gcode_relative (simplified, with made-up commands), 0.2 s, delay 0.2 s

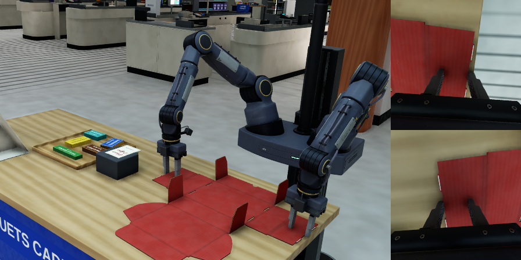R 506 -291 15, 0 7 -100, 9 99 7, 46. L 555 246 15, -1 -7 -100, 9 99 -7, 46. Base. Camera 1685 635 702, -77 -54 -32, -59 81 5

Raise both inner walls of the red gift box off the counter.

T1 G91 G1 X-0.4 Y1.3 Z5.7 A0.0 B0.0 C0.0 S44.6
T2 G91 G1 X0.2 Y-1.3 Z5.4 A0.0 B0.0 C0.0 S44.6
